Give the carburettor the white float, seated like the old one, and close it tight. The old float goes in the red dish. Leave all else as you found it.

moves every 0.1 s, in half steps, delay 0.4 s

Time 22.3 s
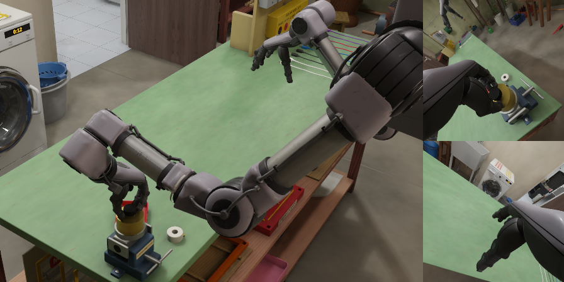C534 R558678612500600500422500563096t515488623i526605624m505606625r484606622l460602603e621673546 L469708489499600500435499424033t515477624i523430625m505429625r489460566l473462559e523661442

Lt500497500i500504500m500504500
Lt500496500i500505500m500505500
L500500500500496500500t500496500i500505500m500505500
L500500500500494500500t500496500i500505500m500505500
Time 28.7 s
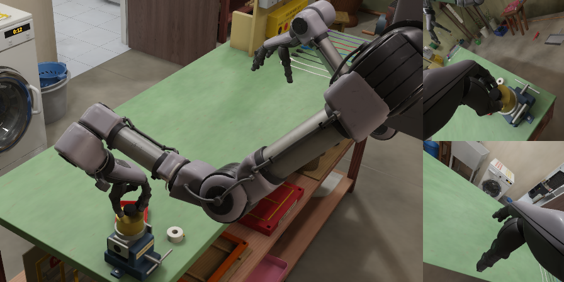C534 R558678611500600500422500562096t515488623i526605624m505606625r484606622l460602603e621673546 L470708489500600500419500441032t515477624i523430626m505429626r489460566l473462560e521659446

L500500500500488500500t500501500i500499500m500504500
L500500500500478500500m500504501
L500500500500454500500t500497499i500502499m500499500
L498502498500430500500t501488498i499506499m500502499r500500499l500500499
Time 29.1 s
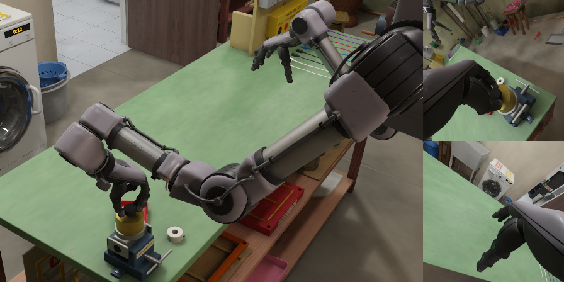C534 R558678612500600500422500562096t515488623i526605624m505606625r484606622l460602603e621673546 L470707489500600500420500439024t515474625i522435626m505435625r489460566l473462560e521659446

L501502496500410500500t502482496i499510498m500506497r500500497l500500497
L500500498500396500500t503479494i499512497m500509496
L502500500502392500500t503481494i499513496r500500497
L502502500502394500500t503481494i499513496m500509496r500500497l500500498
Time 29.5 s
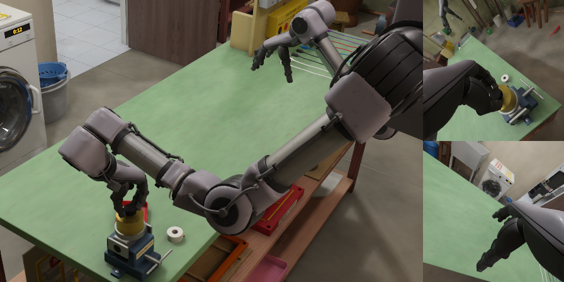C534 R558678612500600500422500562096t515488623i526605624m505606625r484606622l460602603e621673546 L470707489500600500438500422024t514475624i522435625m505436626r489460566l473462560e523661441

L502500500502392502500l500500498
L502500500500390502500r500500497l500500498
L502500500500392502500l500500498
L502500500500390502500r500499497l500499498
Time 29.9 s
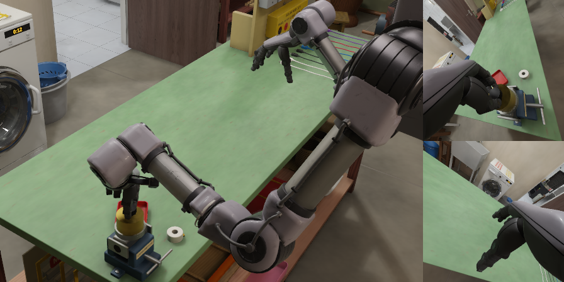C534 R558678612500600500422500562096t515488623i526605624m505606625r484606622l460602603e621673546 L470707489500600499507499400020t514471624i522435625m505437625r489460563l473462557e535668425

L500500500500392502500
L500500502498394500500
L502500502498392500500i499513496r500499498l500499498
L502500502498392502500
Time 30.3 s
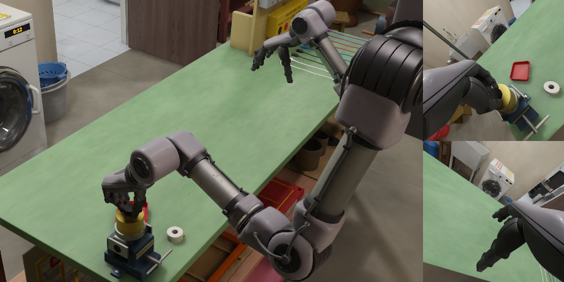C534 R558678612500600500422500562096t515488623i526605624m505606625r484606622l460602603e621673546 L470707489500600500576500436020t514471624i522435625m505437625r489460559l473462554e553675430

L502500502498392502500
L500500502498394500500
L500498502498392500500
L500498502498390500500
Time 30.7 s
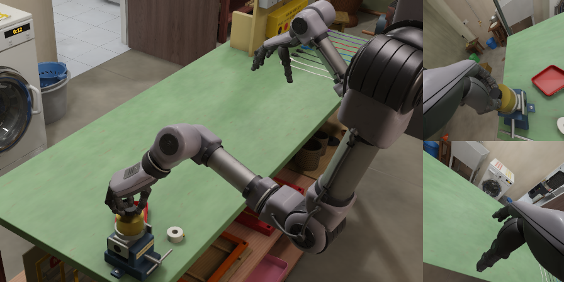C534 R558678612500600500422500562096t515488623i526605624m505606625r484606622l460602603e621673546 L470707489501600501600499509020t514472624i522435625m505437625r488458557l473461552e563677449

L500496502498402500500
L500496502498420500500
L500496500498450500500t505480494m500508497r500499500l500499500
hold
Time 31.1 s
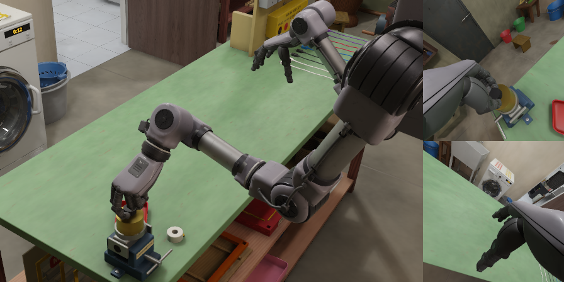C534 R558678612500600500422500563096t515488623i526605624m505606625r484606622l460602603e621673546 L470707489500600501571499570020t514472624i522436625m505437625r488458556l472461551e557672465

L500496500498496498500
hold
hold
L500500500
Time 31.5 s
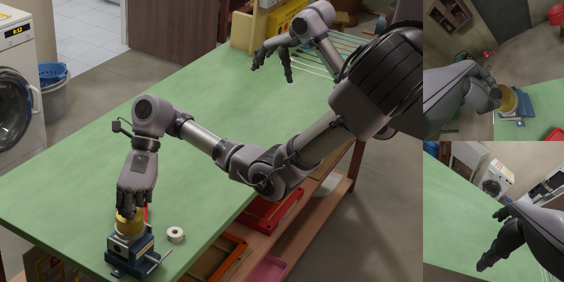C534 R558678612500600500422500562096t515488623i526605624m505606625r484606622l460602603e621673546 L470707489499600500521500598020t515472624i522436625m505437625r488458556l472460551e546666472

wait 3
L500498500t502483495i499511497m500506498
L498496500t501493498i500505499m500503499
L498496500500502500500t500501500i500499500m500500499
Lm500499500
L500498500500506500500i500499500
L500498502500516500500t501500500i500499500m500499500
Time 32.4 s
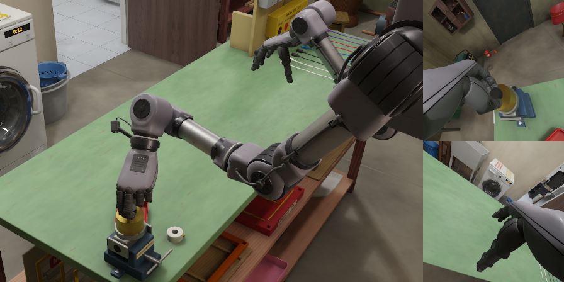C534 R558678612500600500422500562096t515488623i526605624m505606625r484606622l460602603e621673546 L470707489500600500520500598021t515472624i522435626m505437625r488457556l472460551e545665473

L500500500500542500500t500502500i500498500m500498500
L500500500500568500500t500504500i500495500m500494500r500501502l500501502
L500502500500588500500i500496500m500493500r500501505l500501504
L500502500500602500500t500501500i500498500m500495500r500501505l501502505
